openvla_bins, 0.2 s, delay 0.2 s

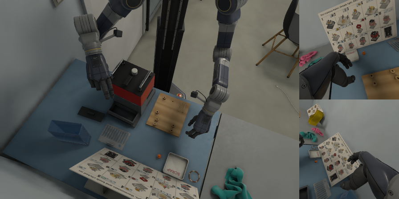R -161 -42 756, 5 68 73, 30 69 -66, 70, tips 15 4 124, 24 89 125, 7 89 125, -10 40 66, -21 39 59. L 200 146 983, -33 39 86, 21 -85 47, 29, tips 15 -25 125, 24 -69 125, 7 -69 125, -10 -40 66, -21 -39 60. Base. Camera 1068, 4 -48 -88

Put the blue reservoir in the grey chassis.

119 135 132 133 128 132 178 128 131 128 128 125 128 128 126 128 128 128 128 128 128 128 128 128 128 128 128 128 77 128 128 128 128 128 128 128 128 128 128 128 128 128 128 128 128 128 128
